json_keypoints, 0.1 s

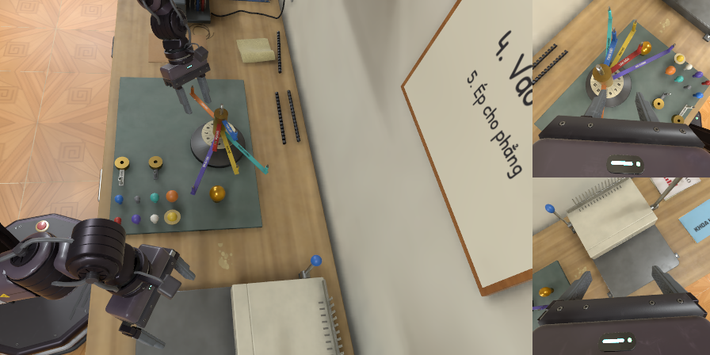R 595 -124 281, 48 -5 -88, -10 -99 1, 110. L 472 399 182, 42 -28 -86, -56 -83 0, 52. Base. Camera 672 -252 984, 3 52 -85, 96 22 16
{"right": {"points": [538.0, -117.8, 386.8, 601.8, -59.7, 281.1, 588.3, -189.0, 281.8]}, "left": {"points": [421.6, 432.1, 286.0, 451.9, 368.7, 182.2, 492.1, 428.8, 182.4]}, "base": [0.0, 0.0, 0.000]}

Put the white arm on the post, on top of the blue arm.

{"right": {"points": [539.2, -118.4, 386.3, 603.0, -60.4, 280.6, 589.4, -189.6, 281.3]}, "left": {"points": [384.9, 399.3, 265.7, 414.4, 335.7, 161.8, 455.1, 395.5, 162.0]}, "base": [0.1, -0.1, 0.000]}
